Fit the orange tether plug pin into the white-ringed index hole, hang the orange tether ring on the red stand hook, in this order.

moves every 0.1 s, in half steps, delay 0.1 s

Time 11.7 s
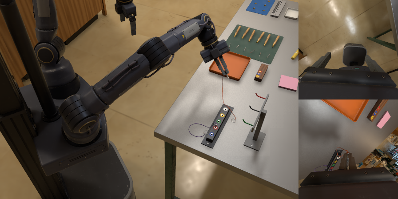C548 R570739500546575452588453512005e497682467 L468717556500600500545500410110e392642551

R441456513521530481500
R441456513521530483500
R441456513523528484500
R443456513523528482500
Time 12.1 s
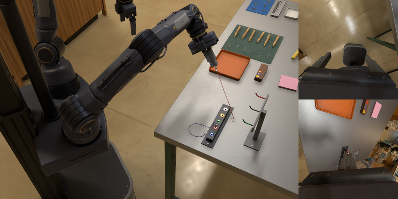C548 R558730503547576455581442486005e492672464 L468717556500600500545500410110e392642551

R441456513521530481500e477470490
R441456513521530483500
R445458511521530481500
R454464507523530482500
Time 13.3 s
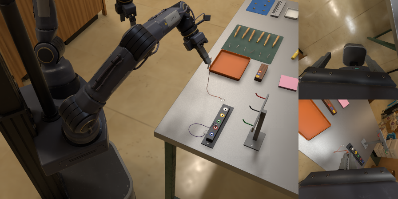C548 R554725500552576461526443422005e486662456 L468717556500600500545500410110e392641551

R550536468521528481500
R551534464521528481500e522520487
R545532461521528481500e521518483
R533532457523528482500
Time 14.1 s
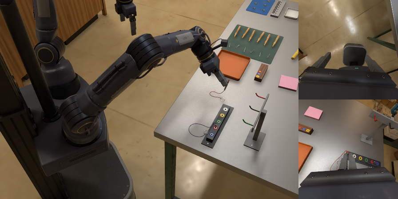C548 R569740482556574463478470407005e491665448 L468717556500600500545500410110e392642551

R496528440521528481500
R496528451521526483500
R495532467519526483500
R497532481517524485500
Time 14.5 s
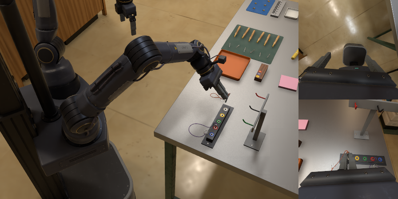C548 R568746471558572463458488410005e489663443 L468717556500600500545500410110e392642551

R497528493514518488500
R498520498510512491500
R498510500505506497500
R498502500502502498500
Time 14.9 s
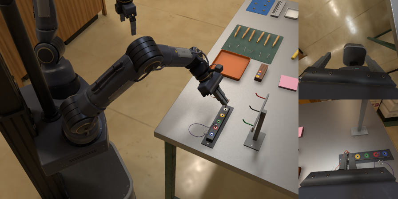C548 R568751469559571462447499415005e490664444 L469717556500600500545500410110e392642551

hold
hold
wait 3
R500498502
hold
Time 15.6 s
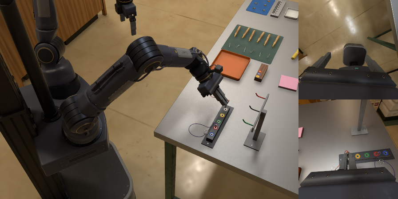C548 R568752469559571462446500416005e491664444 L468717556500600500545500410110e392642551

hold
hold
R498502500497500495500
R498504500495500491500
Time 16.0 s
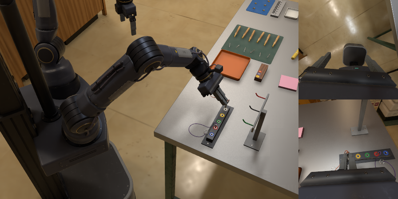C548 R568751469560571462446500416005e491664444 L468717556500600500545500410110e392642551

R498506500494502489500
R498504498493502491500
hold
R498498500498500498500
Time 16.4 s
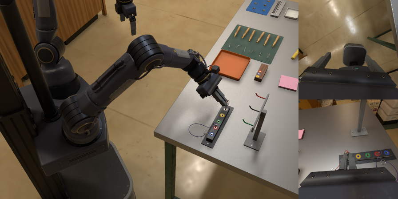C548 R568753469564565459446500416005e491665447 L468717556500600500545500410110e392642551

R498498500
hold
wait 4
R498500498
R498504498
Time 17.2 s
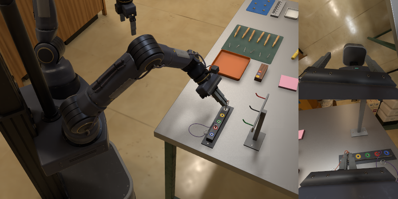C548 R568753469564565459446500416005e491665447 L468717556500600500545500410110e392642551

R498506498e507508497
R498508500
R496508499
R496510499
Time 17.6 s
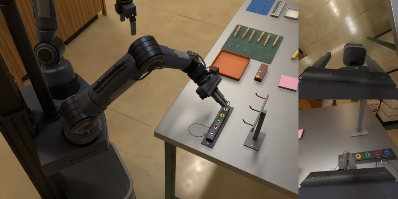C548 R568754469564565458446500416005e492666447 L468717556500600500545500410110e392642551

R498510500
R498510500
R498508500
hold
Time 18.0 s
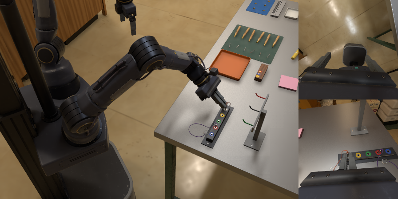C548 R568756469564564458446500416005e493667448 L468717556500600500545500410110e392642551

hold
hold
R498504500
R498508500
R498512500
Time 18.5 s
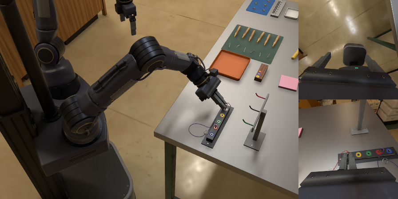C548 R568757469564565458446500416005e493667448 L468717556500600500545500410110e392642551

R496514499
R496512499503500505500
R496512499506500511500
R496512499513500520500
